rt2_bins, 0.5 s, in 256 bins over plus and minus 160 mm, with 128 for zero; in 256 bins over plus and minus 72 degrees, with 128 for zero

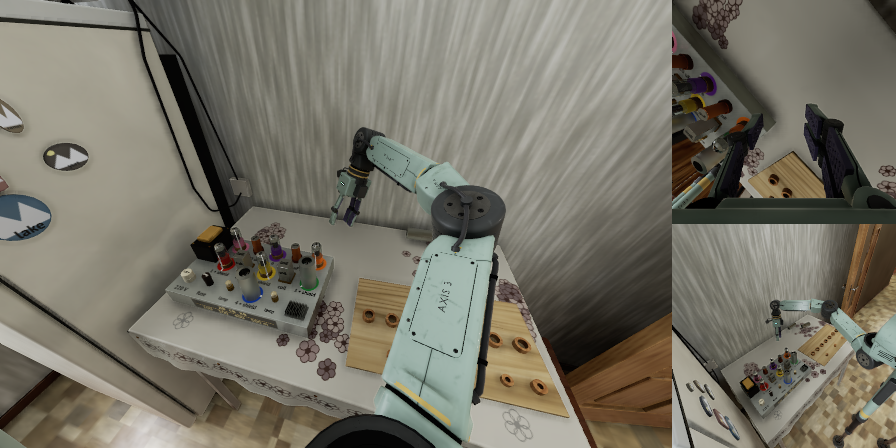R 788 213 134, -26 23 -94, 73 -59 -34, 53. Base. Head 20 38. Camera 237 30 567, 74 27 -62, 34 -94 0

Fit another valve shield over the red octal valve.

0 143 91 122 125 137 93 142 128 128 128 128 128
